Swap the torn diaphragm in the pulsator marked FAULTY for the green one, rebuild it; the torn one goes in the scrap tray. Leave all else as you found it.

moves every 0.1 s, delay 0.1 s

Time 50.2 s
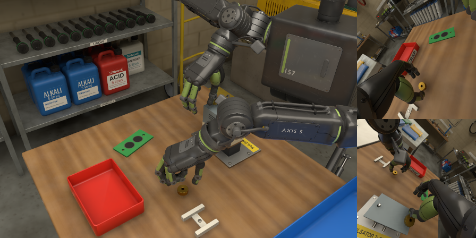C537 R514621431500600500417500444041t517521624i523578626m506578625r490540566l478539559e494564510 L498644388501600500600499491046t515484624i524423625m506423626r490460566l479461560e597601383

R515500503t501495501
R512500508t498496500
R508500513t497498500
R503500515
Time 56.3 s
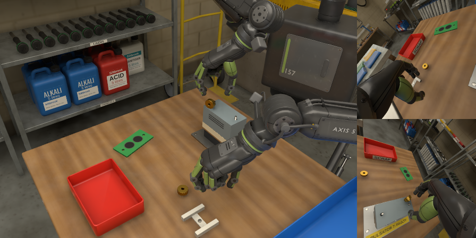C537 R521614439500600500402500518046t515516624i523578626m506578625r490540566l478539559e510547498 L523636379500600500600500506046t515484624i524423625m506423626r490460566l479461560e625594370

R498498497503512498500 L544484524500491499500
R497498496504514498500 L538485532500492499500
R497498495504515499500e512496487 L530488534500493499500
R497498496503515499500e517492488 L523490532501494500500
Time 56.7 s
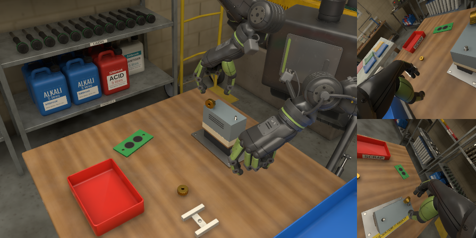C537 R521613438504600505407502535046t515516624i523578626m506578625r490540566l478539559e514546493 L541629389500600500598500519046t515484624i524423625m506423626r490460566l479461560e638588369

R497497496503515498500e513496488 L515493525501496500500
R497497496504514498500 L508496517500497499500
R497498497504512499500 L503499509
R498499498503510499500 L501500503
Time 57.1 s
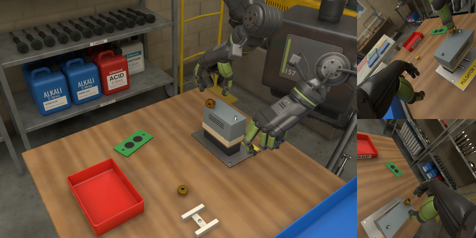C537 R519611436507599510417501555046t515516624i523578626m506578625r490540566l478539559e518546488 L547627399501600500597500525046t515484624i524423625m506423626r490460566l479461560e639585370

R499500499501506499500
R500500500500502500500
hold
hold
